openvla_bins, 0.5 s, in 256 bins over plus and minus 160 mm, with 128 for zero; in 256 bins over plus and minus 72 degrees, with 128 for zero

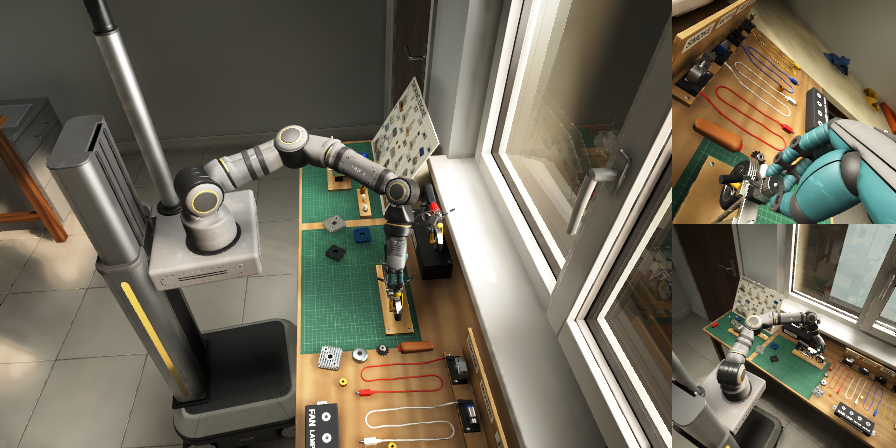R 146 136 1109, 5 73 68, -27 67 -69, 4, tips 4 32 103, 20 49 105, 3 48 104. Base. Camera 998, -5 -73 -68

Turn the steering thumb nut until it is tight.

128 128 128 128 135 134 0 125 129 128 128 127 128 128 127 127 128 128 128
